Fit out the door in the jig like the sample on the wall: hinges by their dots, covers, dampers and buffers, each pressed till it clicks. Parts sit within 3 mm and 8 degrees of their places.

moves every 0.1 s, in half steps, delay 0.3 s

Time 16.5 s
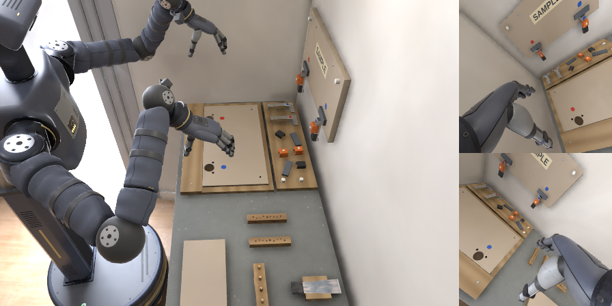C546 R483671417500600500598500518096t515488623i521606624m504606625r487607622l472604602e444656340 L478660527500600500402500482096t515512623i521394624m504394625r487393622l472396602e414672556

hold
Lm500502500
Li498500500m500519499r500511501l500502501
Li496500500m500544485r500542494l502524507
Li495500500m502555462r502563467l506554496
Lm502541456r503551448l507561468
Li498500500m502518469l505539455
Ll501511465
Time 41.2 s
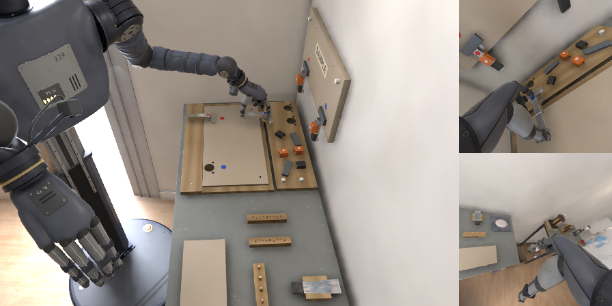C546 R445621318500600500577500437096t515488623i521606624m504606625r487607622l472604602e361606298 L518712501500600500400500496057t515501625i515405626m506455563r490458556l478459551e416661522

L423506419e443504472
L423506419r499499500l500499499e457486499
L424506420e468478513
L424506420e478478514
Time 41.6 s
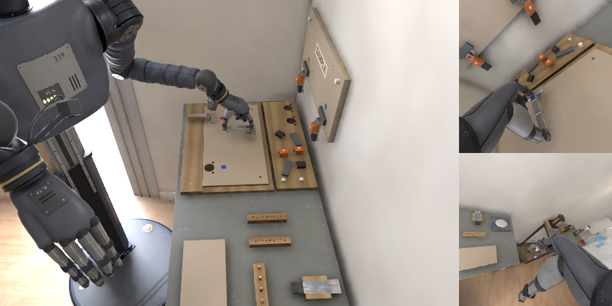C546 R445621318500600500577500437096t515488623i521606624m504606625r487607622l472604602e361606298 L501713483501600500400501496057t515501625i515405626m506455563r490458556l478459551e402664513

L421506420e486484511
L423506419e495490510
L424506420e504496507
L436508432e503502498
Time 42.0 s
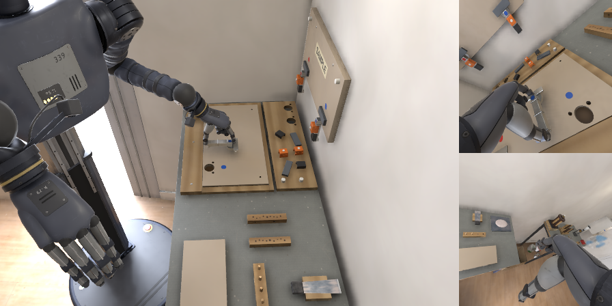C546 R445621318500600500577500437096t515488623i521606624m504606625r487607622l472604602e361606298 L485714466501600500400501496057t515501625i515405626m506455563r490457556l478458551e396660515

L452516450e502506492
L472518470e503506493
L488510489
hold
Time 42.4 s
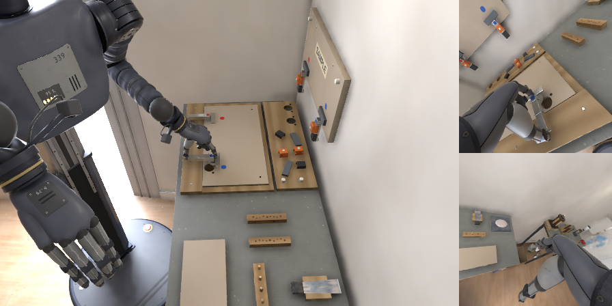C546 R445621318500600500577500437096t515488623i521606624m504606625r487607622l472604602e361606298 L472716453501600500400501496057t515501625i515405626m506455563r490457556l478458551e396660515

hold
hold
hold
L500500500
L500506500
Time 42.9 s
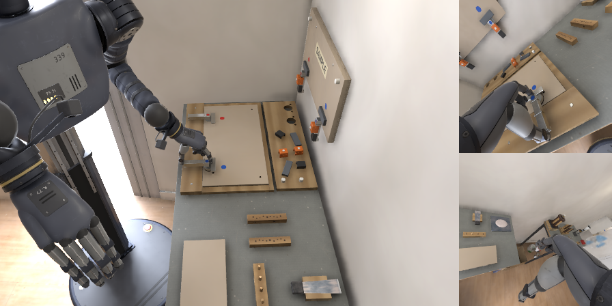C546 R445621318500600500577500437096t515488623i521606624m504606625r487607622l472604602e361606298 L469718450500600500400500496057t515501625i515405626m506455563r490457556l478458551e396661514

L500514500
L500516500
L500514500
hold
hold
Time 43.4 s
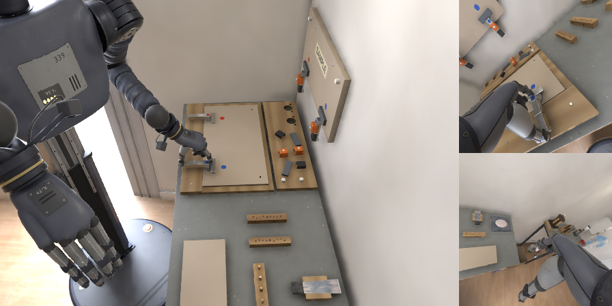C546 R445621318500600500577500437096t515488623i521606624m504606625r487607622l472604602e361606298 L469720450500600500400500496057t515501625i515405626m506455563r490457556l478458551e396661514

hold
L501510502
L500520500
L500528500
L499536503
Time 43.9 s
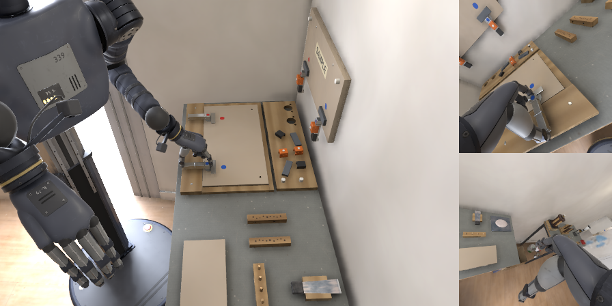C546 R445621318500600500577500437096t515488623i521606624m504606625r487607622l472604602e361606298 L469721450500600500400500496057t515502625i515405626m506455563r490457556l478458551e396661514

L499536503
hold
L500522504
L500510504
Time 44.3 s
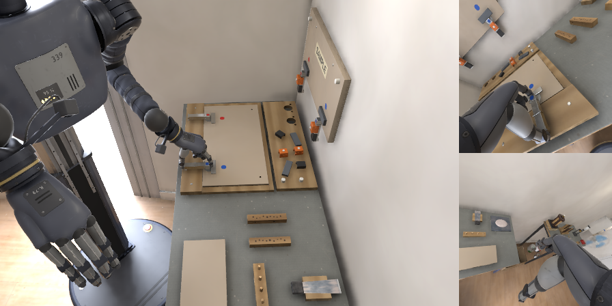C546 R444621318500600500577500437096t515488623i521606624m504606625r487607622l472604602e361606298 L470722450503600499400503496057t515502625i513405625m506455563r490457556l478458551e395661513

L500504504
L501502502
L501502502
hold
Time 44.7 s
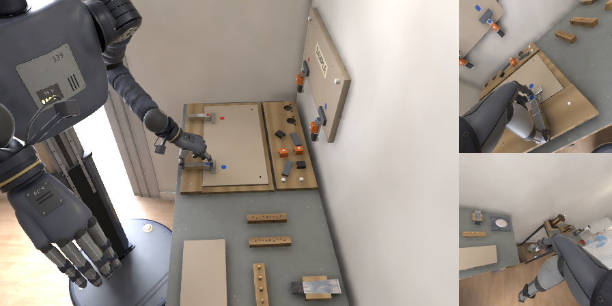C546 R445621318500600500577500437096t515488623i521606624m504606625r487607622l472604602e361606298 L470722450503600500400503496057t515502625i514405625m506455563r490457556l478458551e395661513

hold
hold
L500500500t499491501i500508501
Lt500499500i500499500
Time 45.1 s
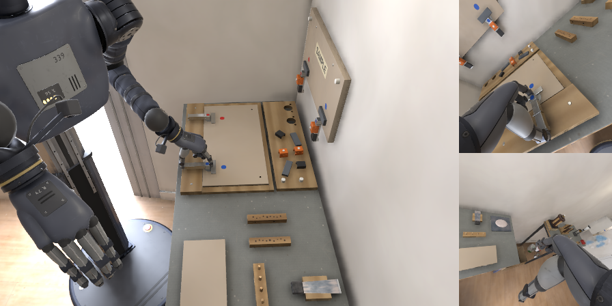C546 R445621318500600500577500437096t515488623i521606624m504606625r487607622l472604602e361606298 L470722450502600500400502496057t516502625i515405625m506455563r490457556l478458551e395661513

L501496502t500502500i500499500
L501492502t500503500i500498500
L500480500t500503500i500497500
L499470498t500505499i500495499m500501503r500501502l500501501e507498507
L500466500t500504499m500501506r500502504l501502505
L500468500m500500506r500501503l500501504
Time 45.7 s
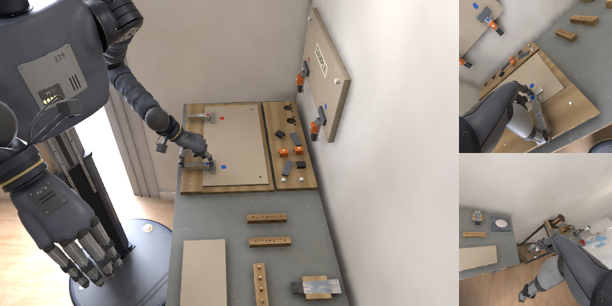C546 R445621318500600500577500437096t515488623i521606624m504606625r487607622l472604602e361606298 L470721450501600500400501496061t516505625i515403625m506455563r490457556l478458551e395661513

L500478500t499501500i500499500m500500506r500501506l501502504
Lm500500505l501501504
Lm500501504r500501505l501501504
Lr500500502
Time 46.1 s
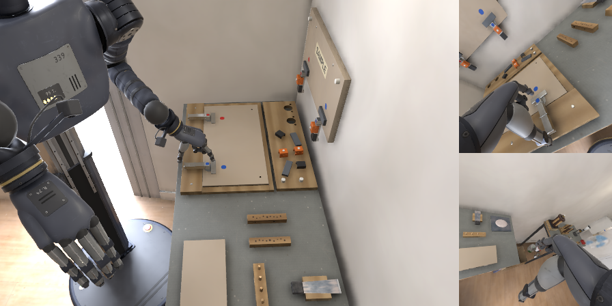C546 R445621318500600500577500437096t515488623i521606624m504606625r487607622l472604602e361606298 L470714450500600500400500496068t516509624i515398624m506456569r490459560l478460555e396660515

L504500502t500495501i501507501m500500501r500500502l500500502
L515494509500496500500t500487501i501515501
L535490518500490500500t500488500
L561492533500484500500t500490500i500511500
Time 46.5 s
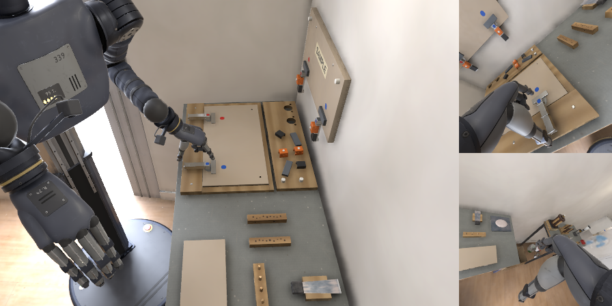C546 R445621318500600500577500437096t515488623i521606624m504606625r487607622l472604602e361606298 L470713450500600500400500496068t515509624i514397624m506457574r490460565l479461559e396661515

L580498544500478500500t500491500i500511500e547522496
L589500548500476500500t500489500i500511500
L595500549500474500500t500490500i500511500
L593500550500474500500t500491500i500505500
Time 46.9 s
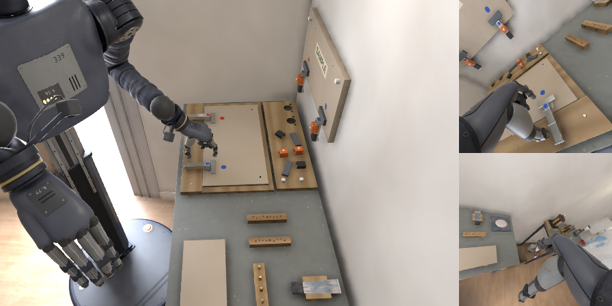C546 R445621318500600500577500437096t515488623i521606624m504606625r487607622l472604602e361606298 L479712455500600500401500488045t515495625i515414626m506456574r490459566l478461560e403664514

L593498550502474499500t500491500i500505500e563522487
L593498550502476499500t500500499i500504499e567518486
L593500550500474500500t500494498i500512498m500500498r500500498l501499498e568516484
L593500550500474500500t500499500i500502500m500500501r500501500l501500500e568514481
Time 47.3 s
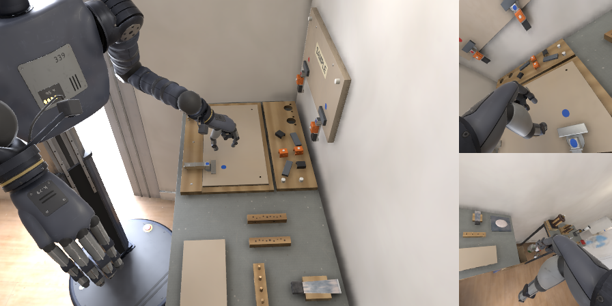C546 R445621318500600500577500437096t515488623i521606624m504606625r487607622l472604602e361606298 L499712466500600499405500469027t515483625i515426626m506456574r490459566l478461560e415669511

L593500550502474499500t500492499i500505499m500500499r500500499l500500499e573512480
L593500550502476499500t500499501i500495501m500500501r500500501l500500501
L591500551500476500500
L590498550500474500500
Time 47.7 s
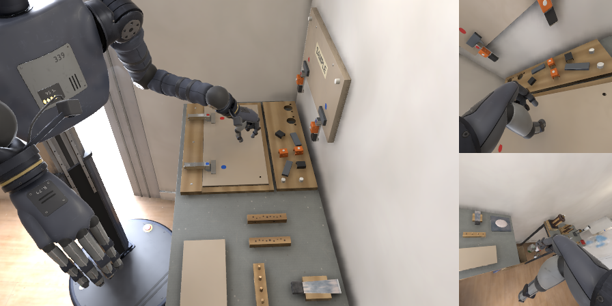C546 R445621318500600500577500437096t515488623i521606624m504606625r487607622l472604602e361606298 L519712477500600500412500452019t515479624i516432625m506457574r490460565l479461559e430672507

L585502546502476499500i499499500
L561514533502484499500
L535524518501490497500
L514520508
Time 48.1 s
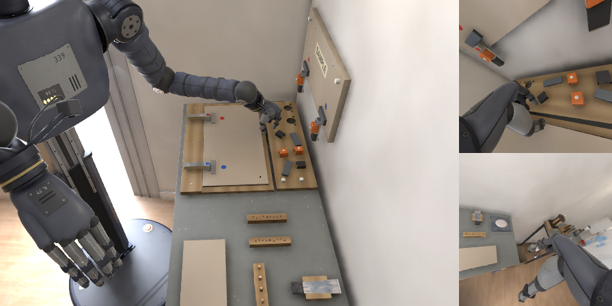C546 R445621318500600500577500437096t515488623i521606624m504606625r487607622l472604602e361606298 L536712486499600499421499438020t515478625i516429625m506456574r490460566l479461560e442673503

hold
L497500499
hold
hold
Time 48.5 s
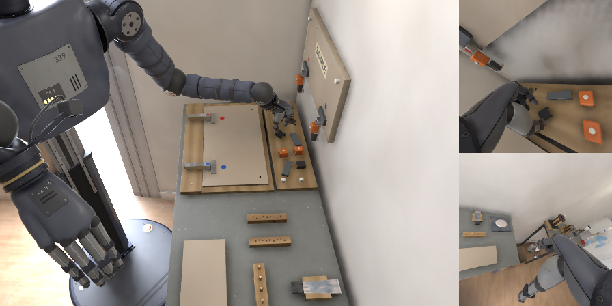C546 R445621318500600500577500437096t515488623i521606624m504606625r487607622l472604602e361606298 L546716491500600500427500431020t515478625i515429625m506456574r490460566l479461560e450672500

hold
L500514500
L500530500
L499536498e501500497
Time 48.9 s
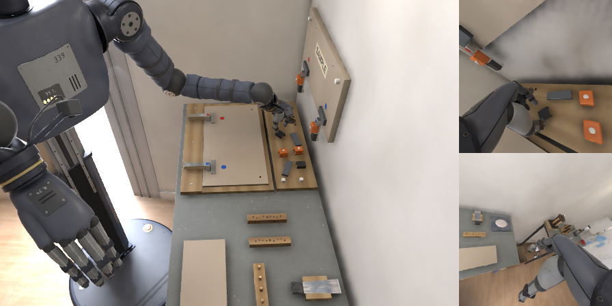C546 R445621318500600500577500437096t515488623i521606624m504606625r487607622l472604602e361606298 L545716491500600500427500432020t515478625i515429625m506456574r490460566l479461560e450672500

L500530500
L499518503
hold
hold
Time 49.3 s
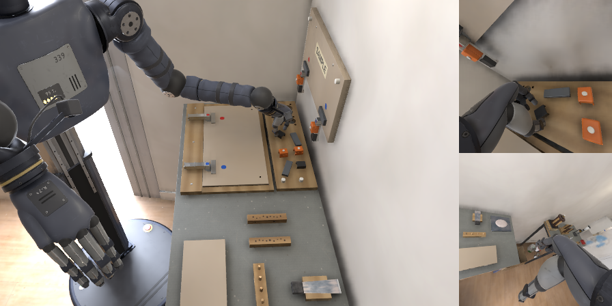C546 R445621318500600500577500437096t515488623i521606624m504606625r487607622l472604602e361606298 L545722491500600500427500432020t515478625i515429625m506456574r490460566l479461560e449673499

Lt500494500i500504500
Li500505500
Lt500494500i500505500
Lt500494500i500505500
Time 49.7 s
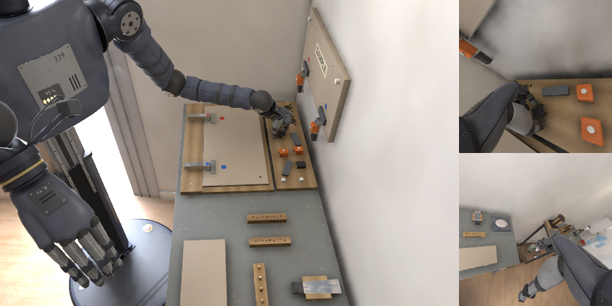C546 R445621318500600500577500437096t515488623i521606624m504606625r487607622l472604602e361606298 L545723491500600500427500432020t515478625i515429625m506456574r490460566l479461560e449673499

Lt500495500i500505500
Lt500499500i500501500
Lt500494498i501506498r500500499l500500499
Lt501489496i502512496m500500497r500500497l500500497
L500498500t501485495i502515495l501500497
